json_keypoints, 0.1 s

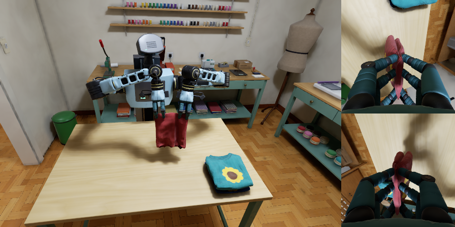R 438 15 286, 29 6 -95, -94 20 -28, 3, tips 18 -12 129, 19 7 127, -19 8 128, -19 -12 130. L 463 129 286, 25 -17 -95, 94 -20 28, 3, tips 19 12 129, 19 -7 127, -19 -9 128, -19 10 129. Base. Camera 1216 -102 788, -83 18 -53, 19 98 4
{"right": {"points": [402.8, 7.7, 400.7, 449.0, 12.5, 289.4, 427.2, 17.1, 283.0], "thumb": [17.7, -12.3, 128.6], "index": [18.6, 7.0, 127.3], "middle": [-18.6, 7.6, 127.6], "ring": [-18.6, -11.7, 129.5]}, "left": {"points": [433.2, 148.7, 400.9, 473.6, 126.6, 289.5, 452.0, 131.1, 283.2], "thumb": [18.6, 12.0, 128.7], "index": [18.6, -7.1, 127.3], "middle": [-18.6, -8.7, 128.3], "ring": [-18.6, 10.5, 128.9]}, "base": [0.0, 0.0, 0.000]}

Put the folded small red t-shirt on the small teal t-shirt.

{"right": {"points": [403.8, 10.5, 400.4, 448.5, 15.3, 288.7, 429.7, 19.3, 283.1], "thumb": [18.2, 9.9, 116.4], "index": [18.6, -21.6, 107.3], "middle": [-18.6, -21.9, 107.0], "ring": [-18.6, 22.7, 106.0]}, "left": {"points": [434.1, 151.5, 400.3, 473.2, 129.3, 288.6, 454.4, 133.3, 283.0], "thumb": [18.2, -10.2, 116.4], "index": [18.6, 22.1, 107.6], "middle": [-18.6, 22.6, 106.5], "ring": [-18.6, -22.8, 105.8]}, "base": [18.7, 49.2, 0.051]}
